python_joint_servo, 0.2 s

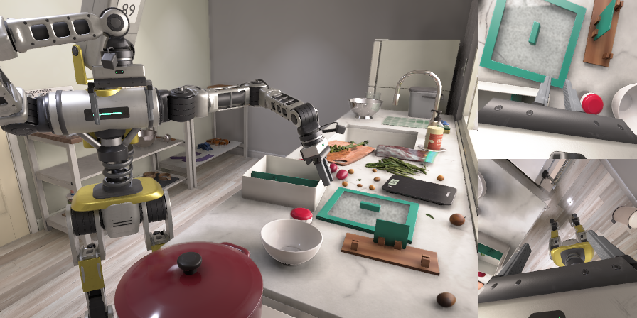R joints 125 8 -80 98 -53 98 -84, 276 39 344, 0 0 -100, 0 -100 0, 110. L joints 79 105 -84 104 74 -66 46, 349 592 121, 32 27 -91, 66 -75 0, 25. Torso joints 481. Base. Camera 1101 10 504, -88 34 -33, 37 93 0
right.servo_j([2.184, 0.142, -1.389, 1.716, -0.924, 1.714, -1.461])
right.gripper.move(0.110)
left.servo_j([1.375, 1.825, -1.467, 1.822, 1.297, -1.156, 0.795])
left.gripper.move(0.025)
torso.move(0.481)
base.move(0.000, 0.000, 0.000)

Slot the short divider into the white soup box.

left.servo_j([1.358, 1.651, -1.441, 1.626, 1.274, -1.138, 0.757])
